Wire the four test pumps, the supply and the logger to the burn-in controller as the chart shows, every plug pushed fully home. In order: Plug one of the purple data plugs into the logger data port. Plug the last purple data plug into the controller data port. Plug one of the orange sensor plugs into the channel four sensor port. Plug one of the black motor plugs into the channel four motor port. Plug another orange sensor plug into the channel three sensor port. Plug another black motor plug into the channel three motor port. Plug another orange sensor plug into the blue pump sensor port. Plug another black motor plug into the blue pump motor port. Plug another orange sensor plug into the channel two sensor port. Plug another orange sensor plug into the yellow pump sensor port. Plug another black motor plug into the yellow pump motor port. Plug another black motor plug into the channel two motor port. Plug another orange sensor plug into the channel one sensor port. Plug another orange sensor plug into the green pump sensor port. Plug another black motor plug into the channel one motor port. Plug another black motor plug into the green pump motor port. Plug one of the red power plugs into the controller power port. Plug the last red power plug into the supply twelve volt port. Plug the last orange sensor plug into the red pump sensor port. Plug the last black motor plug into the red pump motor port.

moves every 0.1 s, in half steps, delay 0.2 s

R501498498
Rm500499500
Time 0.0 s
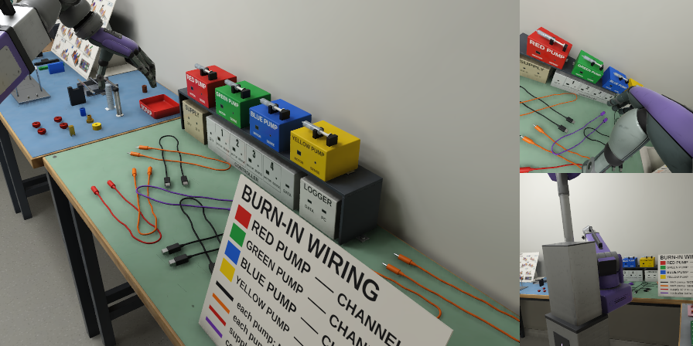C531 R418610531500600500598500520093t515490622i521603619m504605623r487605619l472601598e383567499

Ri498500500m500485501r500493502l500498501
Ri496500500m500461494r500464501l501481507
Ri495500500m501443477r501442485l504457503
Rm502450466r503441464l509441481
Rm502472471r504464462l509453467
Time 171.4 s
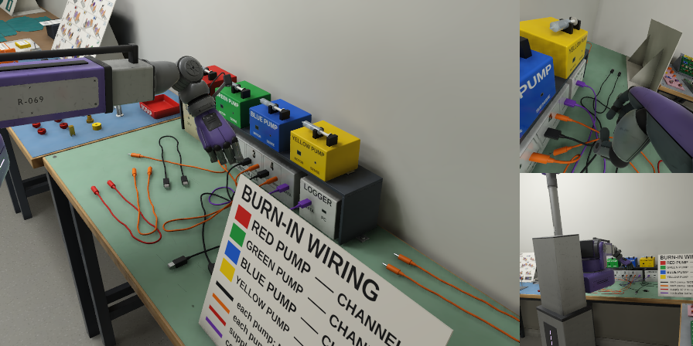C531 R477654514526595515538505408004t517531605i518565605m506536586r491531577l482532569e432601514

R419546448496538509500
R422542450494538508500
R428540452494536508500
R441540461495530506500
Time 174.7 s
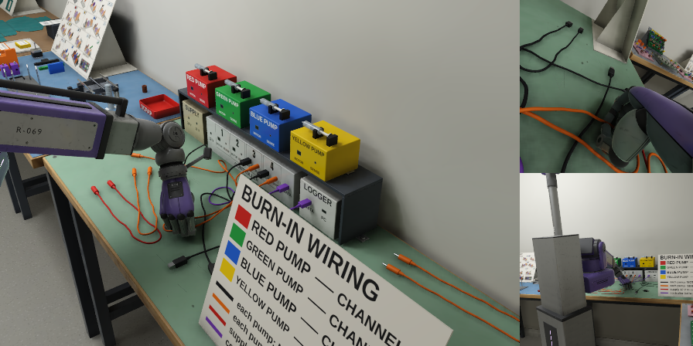C531 R454688490514599502513500401000t518538603i520554604m506536587r491531578l482532570e422628501

Rt501515491m500498496r500499496l502499496
Rm500498496r500499496l501500496
Rm500498496r500499496l501499496
Rm500499496r500499496l501500496
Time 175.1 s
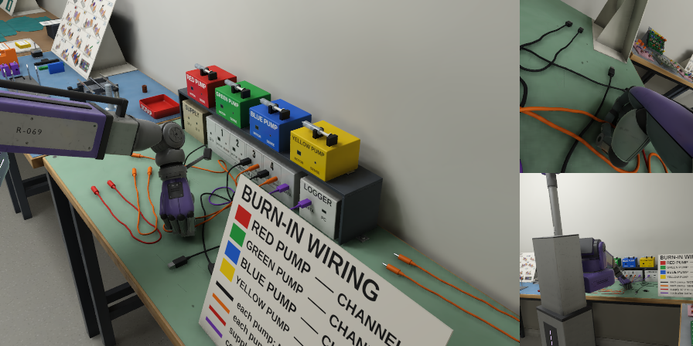C531 R454688490514599502513500401000t519539602i520553603m507534581r492530573l483531564e422628501

Rm500499496r500499496l501500496
Rm500499496r500499496
Rm500499496r500499496l500500498
Rm500499496r500500496l500500498
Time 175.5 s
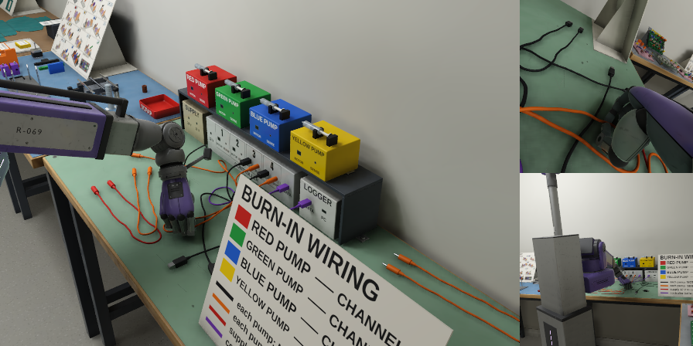C531 R454688490514599502513500401000t519539602i520553603m507532577r492529569l484531559e422628501

Rm500500497r500500496
R499502497500502500500m500500497
R501502498499508502500r500500497
R501502498499516502500m500501498
R501502498501528503500m500501498
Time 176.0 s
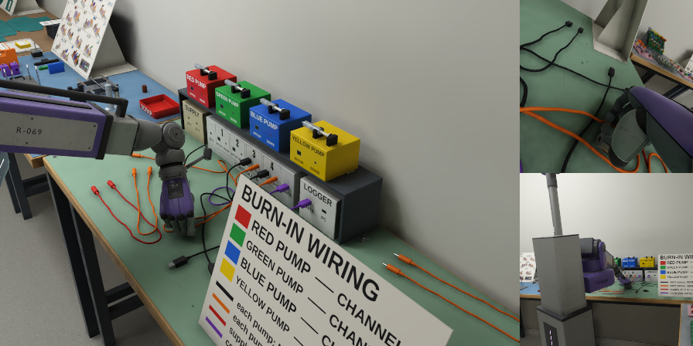C531 R454688490514599502513500401000t519539602i520553603m507532572r492528565l483531557e422628501

R500502500500536504500
R500502500500540504500
R503500499500540504500
R503500499500540504500t501514492
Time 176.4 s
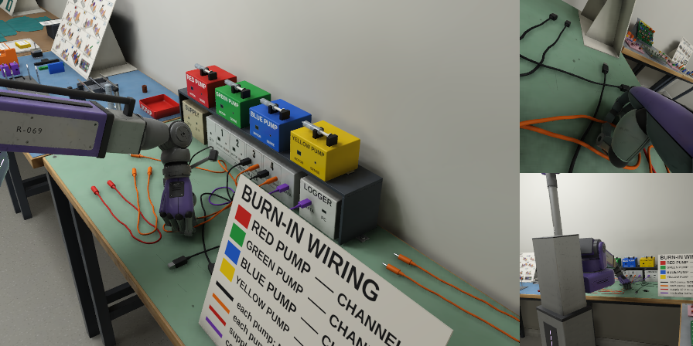C531 R453688490512599500496500400000t519539602i520553603m507533570r492528565l483531556e427629503

R502500496502538505500
R497500488503524508500
R494500475505510513500
R492500465506496516500
